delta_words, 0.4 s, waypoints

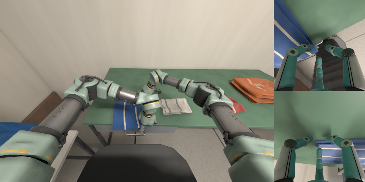R 52 544 523, -31 94 15, -58 -6 -82, 40, tips 0 -28 146, 24 14 147, -24 14 147. L 52 548 281, -3 100 6, 100 4 -1, 40, tips 0 28 147, 24 -14 147, -24 -14 146. Base. Head 0 42. Camera 1377, 0 67 74, 100 0 0

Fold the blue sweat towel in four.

R right 26 up 9 near 2 ccw 1 close 1t500500500i500500500m500500500 L right 17 up 9 away 1 tipaway 1 tipright 1 close 1t500500500i500500500m500500500 B500500500
